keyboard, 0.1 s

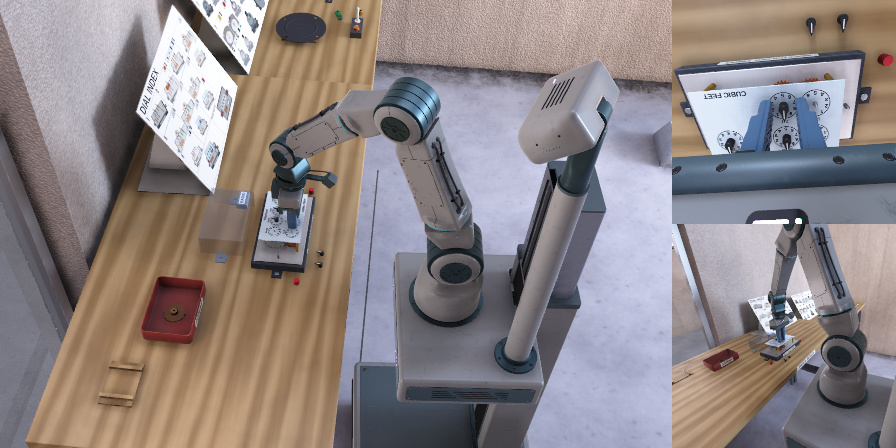R -76 1410 1248, 0 100 0, -10 0 -100, 23. Base. Camera 1489, 1 75 66, 100 -2 0

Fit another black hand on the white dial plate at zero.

-
